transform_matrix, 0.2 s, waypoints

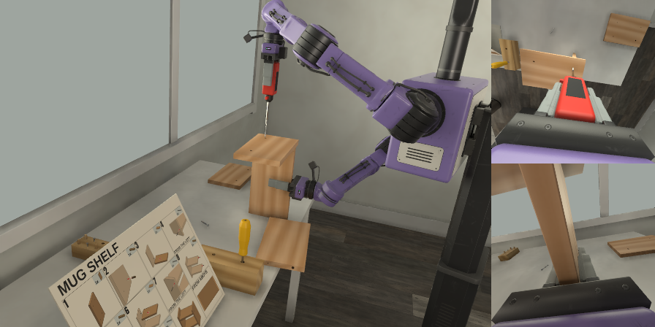R 528 75 905, 96 28 2, 28 -96 1, 22. L 572 90 1262, 0 0 -100, 25 -97 0, 46. Base. Camera -151 1261 1458, 53 -78 -34, -81 -58 7
right matrix: -0.018 0.284 0.959 0.528 0.005 -0.959 0.284 0.075 1.000 0.010 0.015 0.905; gripper: 0.022
left matrix: 0.968 0.251 -0.001 0.572 0.251 -0.968 0.001 0.090 -0.001 -0.001 -1.000 1.262; gripper: 0.046
base: 0.000 0.000 0.000

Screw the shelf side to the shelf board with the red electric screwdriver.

right matrix: -0.005 0.284 0.959 0.528 -0.002 -0.959 0.284 0.075 1.000 0.000 0.006 0.906; gripper: 0.000
left matrix: 0.968 0.251 -0.001 0.571 0.251 -0.968 0.001 0.090 -0.001 -0.001 -1.000 1.263; gripper: 0.036
